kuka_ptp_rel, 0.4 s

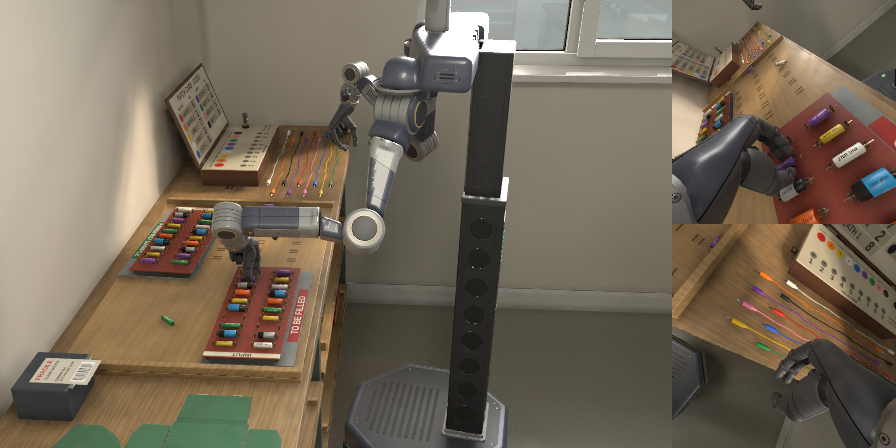R joints 71 26 -42 108 26 -115 -16, 343 -378 135, -43 0 -90, 90 0 -43, 20, tips 15 30 124, 24 64 125, 6 64 125, -10 40 66, -21 39 59. L joints 73 44 -65 70 76 -95 -94, 418 358 50, 0 -1 -100, -15 99 -1, 16, tips 14 -32 124, 23 -62 126, 6 -63 125, -10 -41 62, -22 -40 56. Torso joints 682. Base. Camera -183 1812 965, 23 -87 -44, -97 -25 -1

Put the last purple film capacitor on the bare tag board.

R: PTP_REL {A1 -0.02, A2 0.05, A3 0.03, A4 0.04, A5 0.05, A6 -0.07, A7 0.03}
R: GRIP(19.8)
L: PTP_REL {A1 0.64, A2 1.54, A3 -0.41, A4 2.37, A5 1.75, A6 -0.97, A7 2.68}
L: GRIP(16.6)
L: SET_ring({ring_x -0.5, ring_y 0.1, ring_z 2.3})
L: SET_little({little_x -0.3, little_y 0.1, little_z 2.3})
